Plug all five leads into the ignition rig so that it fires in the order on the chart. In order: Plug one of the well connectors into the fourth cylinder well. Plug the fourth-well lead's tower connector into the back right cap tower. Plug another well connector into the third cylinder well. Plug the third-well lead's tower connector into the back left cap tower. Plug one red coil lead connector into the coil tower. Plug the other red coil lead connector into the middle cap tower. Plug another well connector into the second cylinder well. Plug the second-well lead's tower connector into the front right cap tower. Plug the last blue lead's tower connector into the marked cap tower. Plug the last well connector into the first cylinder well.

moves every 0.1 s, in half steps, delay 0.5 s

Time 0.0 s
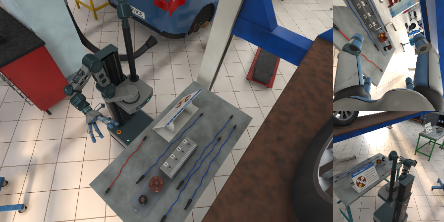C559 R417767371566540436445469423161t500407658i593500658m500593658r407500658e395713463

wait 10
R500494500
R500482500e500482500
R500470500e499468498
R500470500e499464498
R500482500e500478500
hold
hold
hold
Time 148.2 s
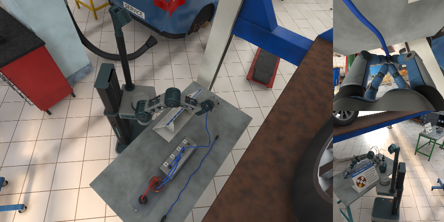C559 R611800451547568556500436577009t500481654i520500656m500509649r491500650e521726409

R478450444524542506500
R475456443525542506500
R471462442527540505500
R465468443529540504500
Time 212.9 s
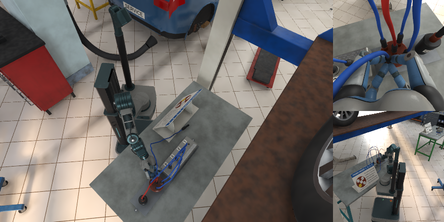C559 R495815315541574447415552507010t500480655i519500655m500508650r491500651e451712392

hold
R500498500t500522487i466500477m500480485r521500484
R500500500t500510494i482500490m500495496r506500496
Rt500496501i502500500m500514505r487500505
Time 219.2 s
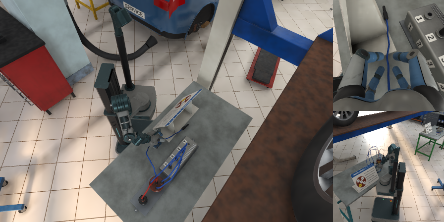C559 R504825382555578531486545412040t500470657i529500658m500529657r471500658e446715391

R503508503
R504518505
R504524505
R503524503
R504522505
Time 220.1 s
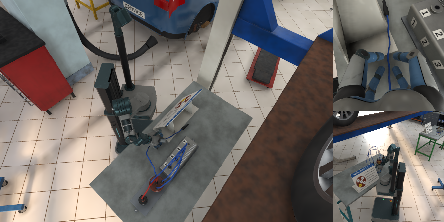C559 R504830383555578530486544412040t500470657i529500658m500529657r471500658e448718387

R500502500t500504500i494500500m500495500r506500500
hold
R500504500t500504500i494500500m500495500r506500500
Rt500504500i494500500m500495500r506500500
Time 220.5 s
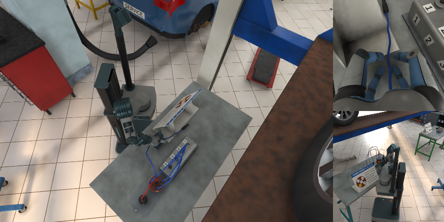C559 R505834384555578530485544412040t500470657i529500658m500529657r471500658e450720383

R500502500t500504500i494500500m500495500r506500500
R500502500t500504500i494500500m500495500r506500500
R500504500t500504500i494500500m500495500r506500500
R500504500t500504500i494500500m500495500r506500500
R500504500t500505500i494500500m500495500r506500500
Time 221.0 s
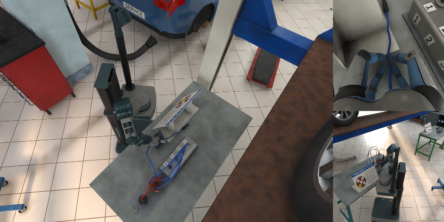C559 R505835384555578530485544412031t500475657i523500658m500524657r477500658e450720383

Rt500505500i494500500m500495500r506500500
R500504500t500505500i494500499m500494499r507500499
Rt500505500i494500499m500496499r505500498
Rt500505500i494500499m500499499r503500498
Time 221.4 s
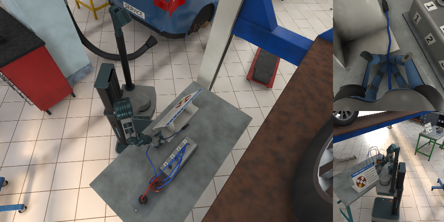C559 R505835384555578530485544412020t500480657i516500658m500518658r484500658e451721383

R500504500t500505500i494500499
R495498491t500506499i493500499
R487492477t500507499i498500499
R481490464500498500500t500508498
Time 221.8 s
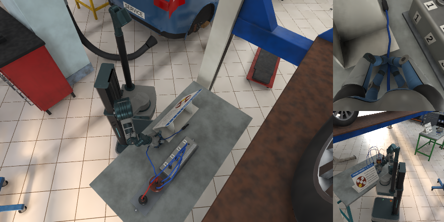C559 R505835384556578530485544412011t500486657i510500658m500516658r487500659e451721382

R477490459t500509498
R474492452500498500500t500506497i494500497m500497498r505500497
R470496447500498500500t500513493i483500491m500486493r516500492
R464498447500498500500t500522486i469500480m500472483r530500481e473518484
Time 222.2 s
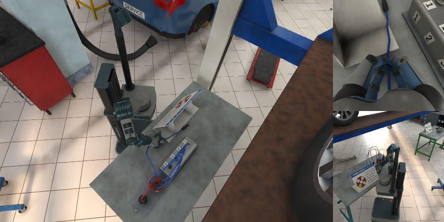C559 R504835382555578530485544412010t500488659i508500659m500517658r485500659e450721382

R460500447500498500500t500531478i457500465m500460470r542500468e471520483
R456500448500498500500t500532476i455500461m500459467r544500464e470520481
R455502450500498500500e472520480
R452504456500498500500e471520483
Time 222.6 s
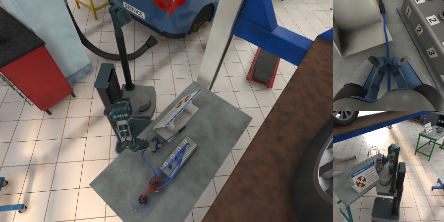C559 R499833373555578530486544411008t500490660i509500659m500516658r486500659e446722380

R452504462500498500500
R454506467
R458508472501498502500
R464510477
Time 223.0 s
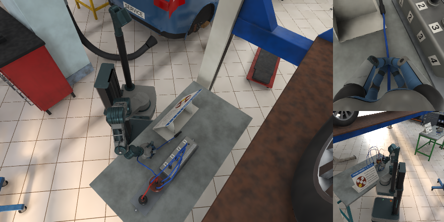C559 R490833362555578532488545411004t500492658i508500659m500514657r487500658e440725377

R472510482
R483508489
hold
hold
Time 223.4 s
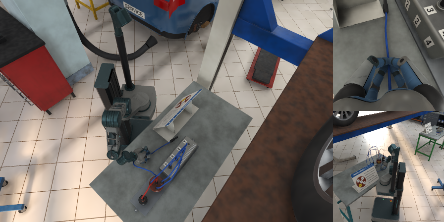C559 R480834354554577532489545411004t500492658i508500659m500514657r487500658e434730373

hold
R502500499t500526480i461500467m500463472r539500469
R502498499t500507491i484500485m500484487r517500486
Rt500485499i516500497m500510498r489500497
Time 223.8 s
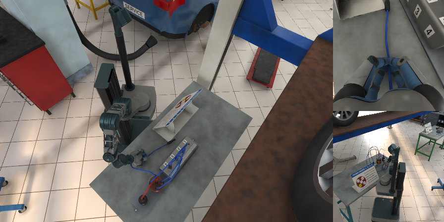C559 R475836351554578533490545411004t500492658i508500659m500514657r487500658e431733371

R500496500t500473501i525500499m500519500r479500499
R500496500t500478502i528500501m500522502r476500501
R501496502i517500502m500514503r485500502
R501498502i506500501m500511503r489500503
R500498500500500500500m500510503r490500503
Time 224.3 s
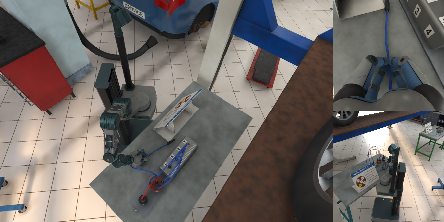C559 R475836351554578533489545411006t500490656i509500657m500515656r487500657e431732371

R503496501i499500500m500510502
R503492503m500509502r491500502
R508486506
R516476509499498498500r496500501
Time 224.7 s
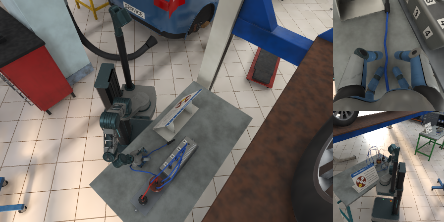C559 R475834351554578533489545411044t500466658i535500657m500530656r470500656e431732371

R522466515496492495500m500497500r503500500
R528460518491486493500m500495499r506500499
R534456524485478488500m500495499
R539456526481472483500
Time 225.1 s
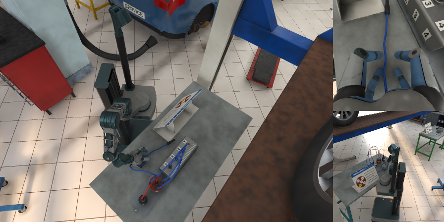C559 R476833351554578533489545411053t500466658i535500658m500538658r462500658e431731372

R544466529477466478500m500498500
R547480530474460475500
R550488533472458474500
R550494533471458472500
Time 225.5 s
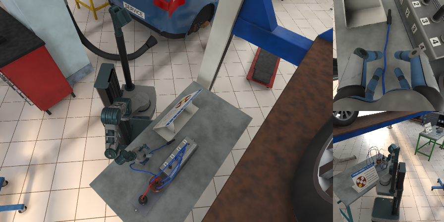C559 R481825354554577533498540409052t500466658i534500658m500537658r464500658e433726376

R549498531471460472500
R549502531471460472500
R549504531471460472500e525500493
R550504533471460472500
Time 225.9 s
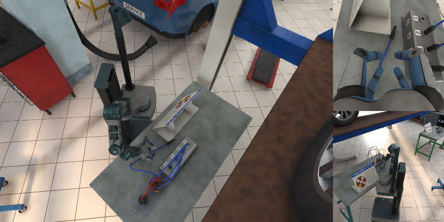C559 R491819361557575534528521406049t500466658i534500658m500534658r466500657e437722381

R550502533471462472500
R549502536468462471500
R550498533471464472500
R549498531473468473500
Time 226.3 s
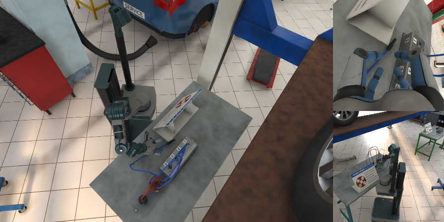C559 R501819368561570536556493418049t500466658i534500658m500534658r466500657e440722381

R544506529477474478500
R536518523481480483500
R522528513490488489500
R508532506
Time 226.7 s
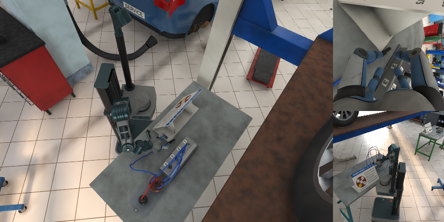C559 R512819375565565539572463441049t500466658i534500658m500534658r466500657e446723380

R500522500
hold
hold
hold
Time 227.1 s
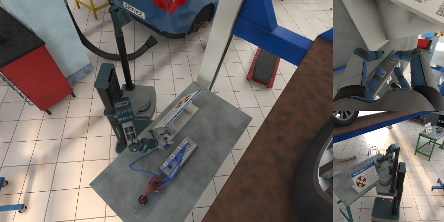C559 R521821380567562541574445462049t500466658i534500658m500534658r466500657e452725379

R496510499
R493520498499500503500
R494528496
R497532499500500500500
R500530500
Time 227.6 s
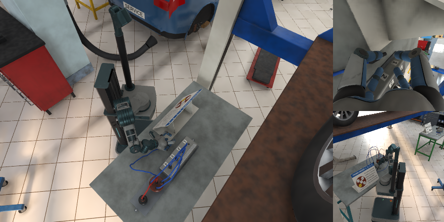C559 R522825380567561542574444463049t500466658i534500658m500534658r466500657e453729376

R500522500
R501512502
hold
R500504500
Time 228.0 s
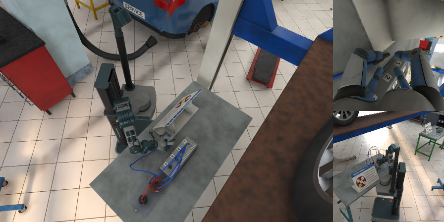C559 R520829380567562541575445463049t500466658i534500658m500534658r466500657e454730374

hold
R500504500t500504501i494500500m500493500r504500501
R500506500t500511501i488500500m500487500r510500501
R500508500t500511501i488500500m500487500r511500501
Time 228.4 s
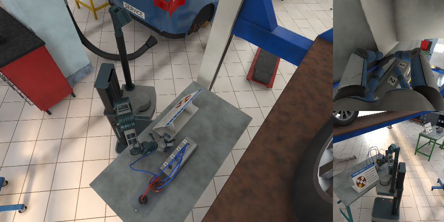C559 R521833380567562542574444463048t500467657i534500658m500534658r467500657e454734372

R501506502t500505498i492500497m500492497r507500497
R501506502t500512492i482500490m500482489r519500489
R501508502t500521486i472500481m500472480r532500479
R500506500t500523486i472500480m500472480r535500477
Rt500524486i480500485r536500476
R500504500r536500476
